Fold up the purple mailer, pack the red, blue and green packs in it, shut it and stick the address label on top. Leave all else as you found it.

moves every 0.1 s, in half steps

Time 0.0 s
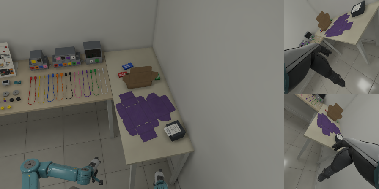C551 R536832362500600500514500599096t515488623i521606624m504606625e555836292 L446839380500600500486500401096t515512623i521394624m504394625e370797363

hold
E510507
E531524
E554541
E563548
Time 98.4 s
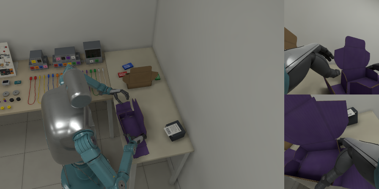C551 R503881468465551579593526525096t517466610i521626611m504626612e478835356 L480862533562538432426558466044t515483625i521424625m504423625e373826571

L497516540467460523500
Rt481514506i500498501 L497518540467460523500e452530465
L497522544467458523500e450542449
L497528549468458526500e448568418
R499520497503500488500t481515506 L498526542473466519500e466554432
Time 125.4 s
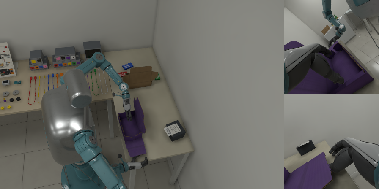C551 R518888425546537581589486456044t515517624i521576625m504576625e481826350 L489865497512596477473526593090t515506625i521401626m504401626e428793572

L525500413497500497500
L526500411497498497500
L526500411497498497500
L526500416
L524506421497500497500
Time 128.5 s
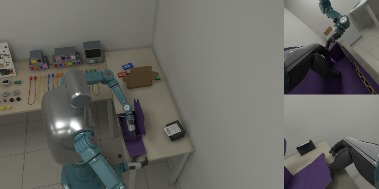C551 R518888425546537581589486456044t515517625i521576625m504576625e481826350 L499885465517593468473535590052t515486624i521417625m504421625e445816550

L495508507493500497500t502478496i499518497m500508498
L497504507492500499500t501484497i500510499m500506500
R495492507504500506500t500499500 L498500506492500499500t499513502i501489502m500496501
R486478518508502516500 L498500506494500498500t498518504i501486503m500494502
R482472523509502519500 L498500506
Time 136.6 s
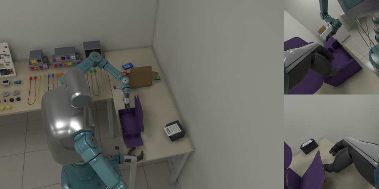C551 R510882434547538580586500449044t515517624i521576625m504576625e482828352 L486868517506598479478521595034t515478624i521429625m504429626e422797575

L502558512497500501500
L502562501496500498500
L503558499496500498500
L503550499
L502540501
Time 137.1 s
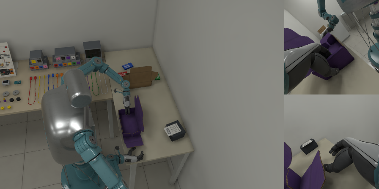C551 R511882434547538580586500449044t515517624i521576625m504576625e482828352 L486882519506597477478524594034t515478624i521429625m504429626e423807572

L500524500
hold
hold
hold
L501498503502500501500t500495500i500505500m500506500
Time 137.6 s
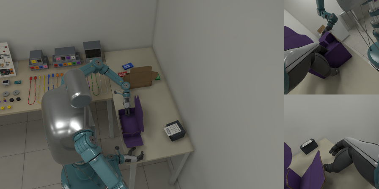C551 R511882434547538580586500449044t515517624i521576625m504576625e482828352 L486887519506597477478524595034t515478624i521429625m504429626e424808572

L500498506504500502500
L500498506504500502500t500495500i500505500m500506500
L500498504504500500500t500496500i500505500m500506500
L501496503506500500500t500496500i500505500m500506500
L499498502508500501500t500496500i500505500m500506500
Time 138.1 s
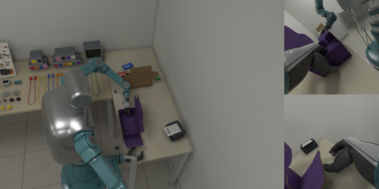C551 R511882434547538580586500449044t515517624i521576625m504576625e482828352 L486886521505598481478519596018t515471624i521437625m504439626e424806572

L500500500510500502500t500496500i500505500m500506500
L501500498512500503500t500495500i500505500m500506500
L500500496519500506500t500495500i500505500m500506499
L501500492527500507500t500495500i500506500m500506499
L502502490536500508500t499500500i500506500m500501499
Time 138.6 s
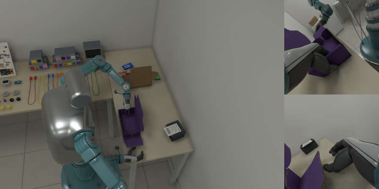C551 R511882434547538580586500449044t515517624i521576625m504576625e482828352 L486886520501600499477501597007t515467625i521444626m504445626e429800571

L502502490539500510500i500506500
L502504490541500511500t501487496i499506497m500504498e558448459
L503504493537500509500t502475491i498511494m500508497e549464460
L502502496524500506500t504467486i498516491m500510496e530482474
L501500498
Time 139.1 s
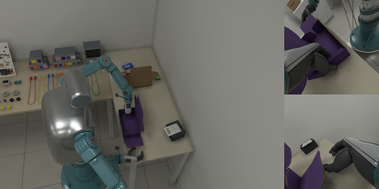C551 R511882434547538580586500449044t515517624i521576625m504576625e482828352 L486887520494596527478472594004t514466625i518447625m504446625e441789562

Lm501510495
Lt505470487
hold
R495496511499498497500
R487486531499494493500
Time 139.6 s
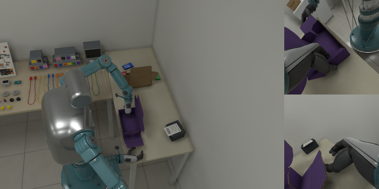C551 R510881436547537580587498450044t515517624i521576625m504576625e482829352 L486886520494596526479473594004t514466625i517447625m504446625e441789562

R482480542495486487500
R484480539493478480500
R487480531490470472500e512492507
R489480526488466467500e514484502
R493480523487462464500
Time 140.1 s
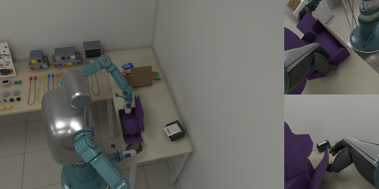C551 R506876445535535587593474472043t515518624i521576625m504576625e484828355 L486886520494596526478473594004t514466625i517447625m504446625e441789562

R496484520487460464500
R497486518485460463500
R495488517486460462500
R497488518487460462500 Lt504470487i503517492
R497490518487460464500
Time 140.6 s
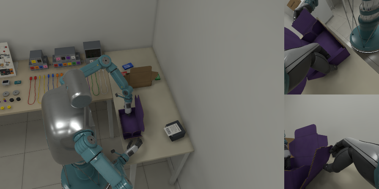C551 R504872450515538591582443510044t515518624i521576625m504576625e487823353 L486887520494596526478473594004t514466625i517447624m504446625e441789562

R498490521487460464500e521472507
R497492523487460464500i501500500e523472512
R496492524487460464500e524474514
R494494524485460463500
R494496524486460462500
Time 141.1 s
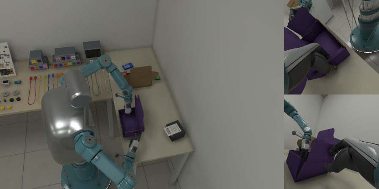C551 R502871456497548588549424543044t515517624i521576625m504576625e492816356 L486887520494596526478473594004t514466625i517447624m504446625e441789562

R496496524486460462500 L500500500
R494498526487460464500e521482522
R493498527487460464500e523480527
R493500527485460463500e526480532
R493502532485460463500e526480537 Lt503470487
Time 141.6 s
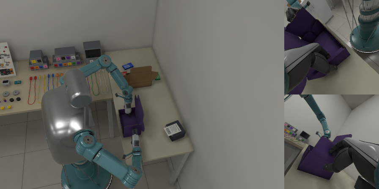C551 R500871462486561578504422562044t515517624i522576625m504576625e499810362 L486887520494596526478473594004t514466625i517447624m504446625e441789562

R493504534481466468500
R491502537472478478500
R488504538465488485500i500501501
R487506542459496489500
R490506535466500493500m500502501
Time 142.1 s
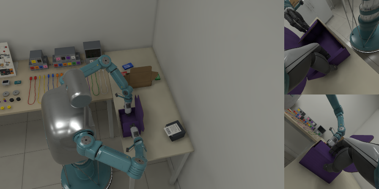C551 R498873471487582555482443580043t515517624i521577626m504575624e505802371 L486887520494596526478473594004t514466625i517447624m504446625e441789562

R494502519482500497500
Ri500499499m499503501
hold
hold
Rm500501501
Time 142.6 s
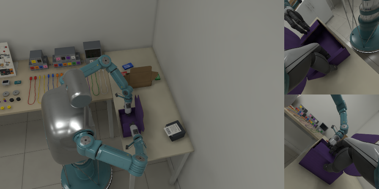C551 R498873472488585552481447583044t515517624i521576625m504577625e506799374 L486887520494596526478473594004t514466625i517447624m504446625e441789562

R499502502498500499500
R498508506486500496500
R498514510473498493500
R499516513466498493500
R499518513464498492500m501500500
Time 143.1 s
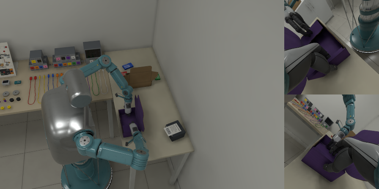C551 R498875473491592538479461590045t515517624i521576625m504578626e509794380 L486887520494596526478473594004t514466625i517447624m504446625e441789562

R501520509468500493500m501499500 Lt502470487
R500520506474500494500
R500514504484500496500
hold
Rt500501500
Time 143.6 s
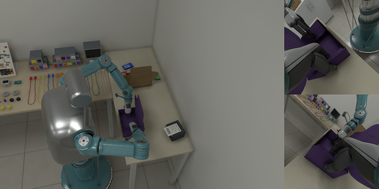C551 R498879474495598520477479595045t515517624i522576625m505577626e510787391 L486887520494596526478473594004t514466625i517447624m504446625e441789562

Rm499498499
Ri499501500
hold
Ri499501501
Ri500500501e501492509
Ri500499500m500498500
R500504500498500499500i501495500m500499500
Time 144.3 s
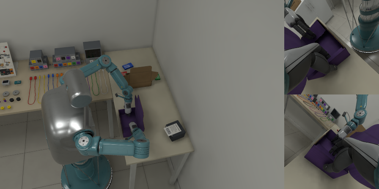C551 R498879474495598520477479595045t515517624i521577626m504577625e511786392 L486887520494596526478473594004t513466625i517447624m504446625e441789562

R501512498492500499500t500507499i500494499m500498500
R501518498488500497500i500495499
R501520498488500497500t500507499m500498500
R500518500488500497500t500506500i500497500m500498500
R500516500486500496500i500497500
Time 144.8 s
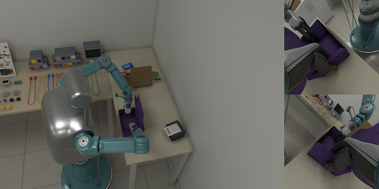C551 R498883473497599511477489597037t515522624i521572625m504574625e511784398 L486887520494596526478473594004t513466625i517447624m504446625e441789562

R500516500486500496500t501506500i500496500m500498500
R500514500486500496500t501507499i500495500m500497500
R504512502487502495500t501508498i500494499m500497499
R507512503488502493500t501509498i500494499m500496499e500510506
R500512500486500496500t500510498i500494498e502526494
